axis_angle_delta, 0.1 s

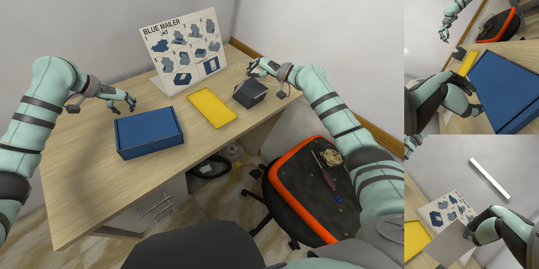R 647 -321 195, 55 36 -75, 59 47 66, 0, tips 13 34 103, 18 41 105, 4 43 105. L 588 157 140, 10 2 -99, -18 98 0, 30, tips 13 -18 105, 18 -61 106, 3 -61 105. Base. Head -12 47. Camera 148 -18 573, 55 -14 -82, -20 -98 3

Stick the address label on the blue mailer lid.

right position: -2.3 5.4 0.2; rotation: -0.60 0.61 0.52 9.5; thumb: 0.3 1.5 -0.6; index: -0.2 -1.3 -0.6; middle: -0.1 -0.5 -0.3
left position: 0.1 0.0 0.0; gripper: 3.1; thumb: 0.0 0.0 0.0; index: 0.0 0.0 0.0; middle: 0.0 -0.1 0.0
base: 0.0 0.0 0.0
